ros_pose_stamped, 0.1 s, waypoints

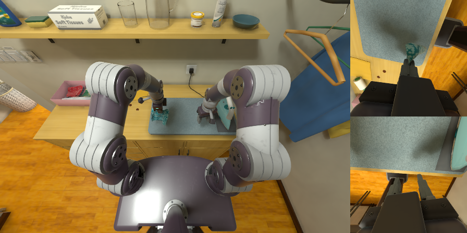R 383 -173 1056, 0 0 -100, 26 -97 0, 46. L 438 95 1074, 7 0 -100, -100 0 -7, 4. Base. Head 0 57. Camera 12 0 1674, 54 0 -84, 0 -100 0
right_pose: {position: {x: 0.3833, y: -0.1727, z: 1.0556}, orientation: {x: -0.992, y: -0.130, z: -0.002, w: 0.002}}
right_gripper: {position: 0.0460}
left_pose: {position: {x: 0.4378, y: 0.0946, z: 1.0744}, orientation: {x: -0.706, y: 0.707, z: -0.025, w: 0.027}}
left_gripper: {position: 0.0038}
base: {forward: 0.0000, left: 0.0000, turn_left: 0.000}
head: {pan: 0.001, tilt: 1.000}

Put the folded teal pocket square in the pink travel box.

right_pose: {position: {x: 0.3833, y: -0.1729, z: 1.0552}, orientation: {x: -0.992, y: -0.130, z: -0.002, w: 0.002}}
left_pose: {position: {x: 0.4397, y: 0.0981, z: 1.0806}, orientation: {x: -0.706, y: 0.707, z: -0.025, w: 0.028}}
left_gripper: {position: 0.0000}
base: {forward: -0.0007, left: -0.0010, turn_left: 0.000}
head: {pan: 0.003, tilt: 0.997}
